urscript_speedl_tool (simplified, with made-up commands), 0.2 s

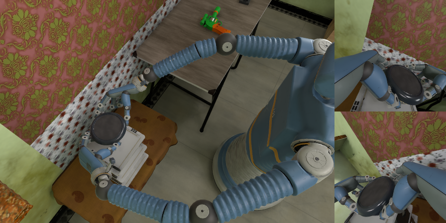R -289 1179 614, -24 56 -79, -96 -2 28, 122, tips 26 -5 199, 41 157 200, 11 130 199, -18 69 91. L -326 1181 482, 21 56 80, 96 2 -27, 124, tips 25 5 199, 41 -158 200, 11 -130 199, -19 -69 90. Camera 1587, 1 87 49, 100 -1 0

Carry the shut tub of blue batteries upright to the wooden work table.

right: speedl(in_tool([0.056, -0.027, -0.127, -0.02, 0.00, 0.01]), a=5)
right: rq_move(78)
right: set_thumb([0.000, 0.000, 0.000])
right: set_index([0.000, 0.000, 0.000])
right: set_middle([-0.001, -0.006, -0.001])
right: set_ring([0.000, 0.000, 0.000])
left: speedl(in_tool([0.137, 0.026, -0.004, 0.00, 0.00, 0.00]), a=5)
left: rq_move(75)
left: set_thumb([0.000, 0.000, 0.000])
left: set_index([0.000, 0.000, 0.000])
left: set_middle([0.000, 0.000, 0.000])
left: set_ring([0.000, 0.000, 0.000])
